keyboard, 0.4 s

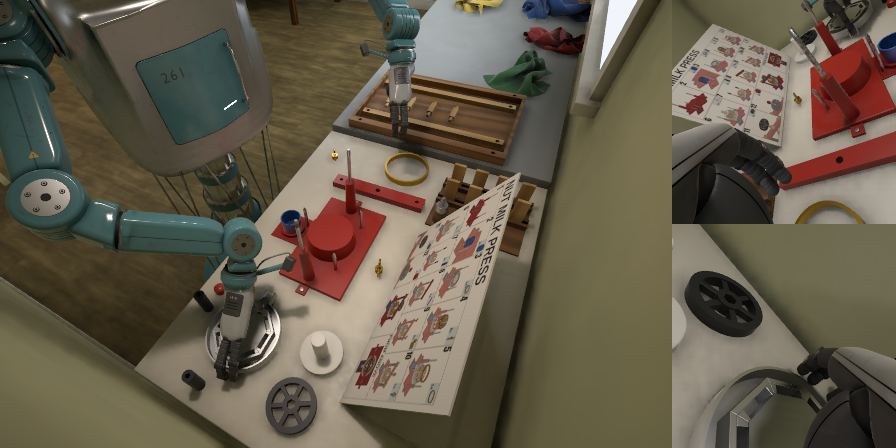R -217 691 267, -1 100 -3, -27 -3 -96, 96, tips 14 -34 108, 21 126 110, 4 127 111. L 118 551 767, 0 100 0, -4 0 100, 61, tips 15 -9 125, 21 -84 125, 4 -84 125. Base. Camera 1482, -5 78 63, 100 6 0

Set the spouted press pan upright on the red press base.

R> d3 f1 s1 thumb 0 5 3 index 0 -4 3 middle 0 -3 0
